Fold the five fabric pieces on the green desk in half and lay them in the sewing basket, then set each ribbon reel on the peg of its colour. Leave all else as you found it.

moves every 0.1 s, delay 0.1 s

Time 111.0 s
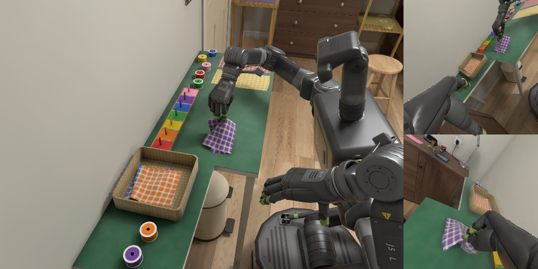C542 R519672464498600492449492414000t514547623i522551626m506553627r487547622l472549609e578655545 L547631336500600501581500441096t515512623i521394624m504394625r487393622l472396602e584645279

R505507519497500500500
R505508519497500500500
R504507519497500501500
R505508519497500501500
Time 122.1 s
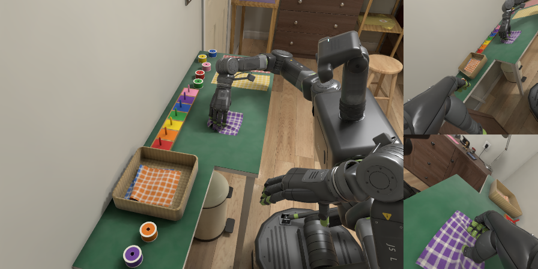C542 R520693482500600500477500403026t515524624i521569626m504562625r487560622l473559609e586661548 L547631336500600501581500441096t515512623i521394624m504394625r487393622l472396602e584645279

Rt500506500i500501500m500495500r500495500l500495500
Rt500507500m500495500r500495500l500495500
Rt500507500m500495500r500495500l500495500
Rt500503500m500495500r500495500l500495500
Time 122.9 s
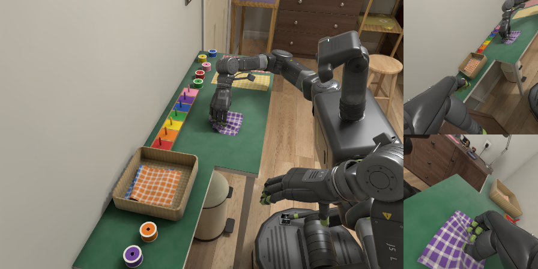C542 R520693482500600501477501403016t515528625i521568625m504550626r487548622l472549609e585661548 L547631336500600501581500441096t515512623i521394624m504394625r487393622l472396602e584645279

Rt503530490i500487496m501494496
Rt506542479i500479493m501491494r500506500
Rt505537478i500480492m501489494r500501500l500501500
Rt503529481i499483493m502488494r500499500l500499500
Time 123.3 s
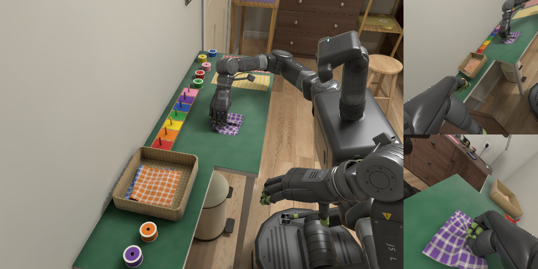C542 R520693482500600500477500403000t519548619i522561623m504547623r487554622l473556609e586661548 L547631336500600501581500441096t515512623i521394624m504394625r487393622l472396602e584645279

Ri498481493m501489495r500498500l500498500
Rt502528482m501489494r500497500l500498500
Ri499479492m501490495l500498500
Rl500498500
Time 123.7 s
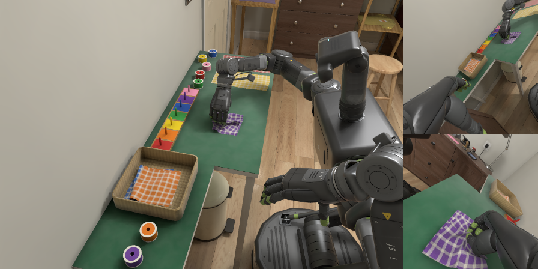C542 R520693482500600500477500403000t518550619i520562624m504544623r487552622l473554609e586661548 L547631336500600501581500441096t515512623i521394624m504394625r487393622l472396602e584645279

Rt503528481i500478491r500499500
Rt503529481m501490494r500499500l500499500
Ri501477491
Rl500499500
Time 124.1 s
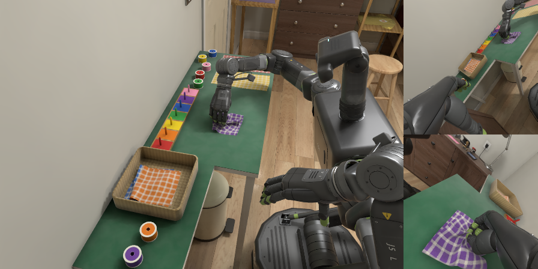C542 R520693482500600500477500403000t519551619i521562624m505542623r487550622l472552609e586661548 L547631336500600501581500441096t515512623i521394624m504394625r487393622l472396602e584645279

Rr500499500
Ri496476490m500497498r500498500l500499500
Rt502523484l500499500
hold
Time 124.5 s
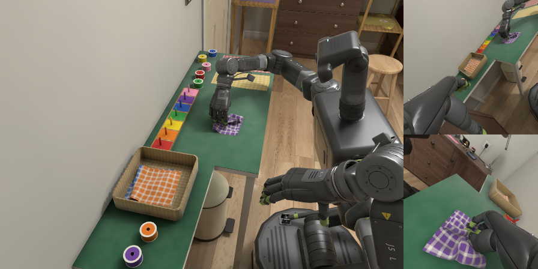C542 R520693482500600500477500403000t518559616i528560624m505536619r487549622l472551609e586661548 L547631336500600501581500441096t515512623i521394624m504394625r487393622l472396602e584645279

Rt503519486i492480491l500499500
Ri491481492
Rt503518487
hold
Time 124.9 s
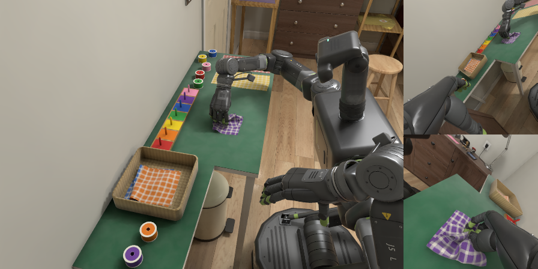C542 R520693482500600500477500403000t515561615i525559624m505537619r487548622l472550609e586661548 L547631336500600501581500441096t515512623i521394624m504394625r487393622l472396602e584645279

Ri495480491
Ri496479490
hold
hold
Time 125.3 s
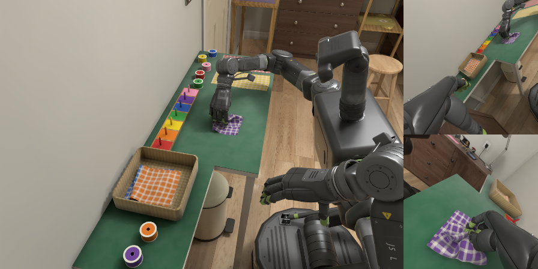C542 R520693482500600500477500403000t517561615i530557624m505537619r487548622l472550609e586661548 L547631336500600500581500441096t515512623i521394624m504394625r487393622l472396602e584645279

Ri489485493
hold
Ri492483493
Ri495480491
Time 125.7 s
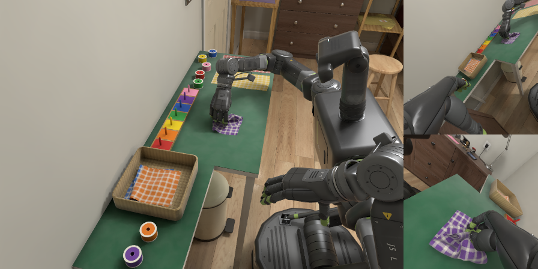C542 R521693482500600500477500403000t515562614i525559624m505538619r487548622l472550609e586661548 L547631336500600501581500441096t515512623i521394624m504394625r487393622l472396602e584645279

hold
hold
hold
R502501500i492481491
R502499500
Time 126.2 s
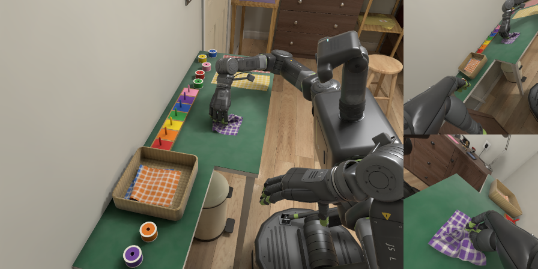C542 R520693482500600500477500403000t517562614i527558624m505538620r487548622l472550609e586661548 L547631336500600500581500441096t515512623i521394624m504394625r487393622l472396602e584645279

R501495501i494480491
R500491501i496479490
R500487502
R501485503
